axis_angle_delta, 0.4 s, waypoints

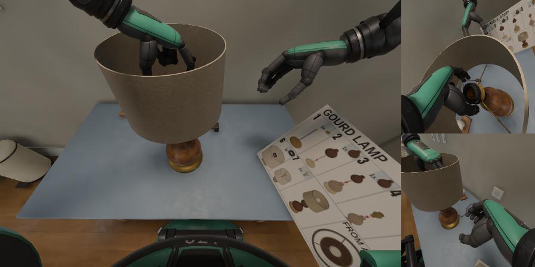R 418 -176 347, -34 47 -81, 82 57 -1, 47, tips 15 16 124, 21 78 125, 4 78 125, -13 78 122, -27 80 110. L 422 69 372, -1 0 -100, -51 86 0, 72, tips 15 -3 124, 24 -90 125, 7 -91 125, -10 -40 66, -21 -39 60. Base. Head 0 45. Camera 142 1 550, 60 0 -80, 0 -100 0

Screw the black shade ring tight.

right position: 0.0 -0.1 0.0; gripper: 4.7; thumb: 0.0 0.0 0.0; ring: 0.0 0.0 0.0; little: 0.0 0.0 -0.1
left position: 0.0 -0.1 0.0; rotation: 0.01 0.00 1.00 46.9; gripper: 7.3; thumb: 0.0 0.0 0.0; index: 0.0 0.0 0.0; middle: 0.0 0.0 0.0; ring: 0.0 0.0 0.0; little: 0.0 0.0 0.0
base: 0.0 0.0 0.0
